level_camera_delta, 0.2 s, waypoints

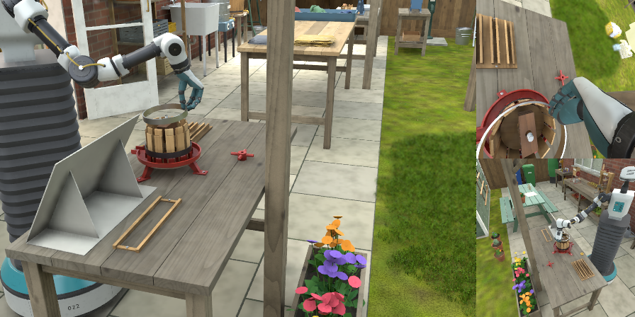R -193 515 1659, -24 95 -18, 81 30 51, 0, tips 15 39 124, 21 53 125, 4 52 125, -12 44 119, -28 51 109. Base. Camera 1509, 0 40 92, 100 1 0

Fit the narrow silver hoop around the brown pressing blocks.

R499507500500498501500t500529486i499486493m501492496r501498498l500500500 B500500500
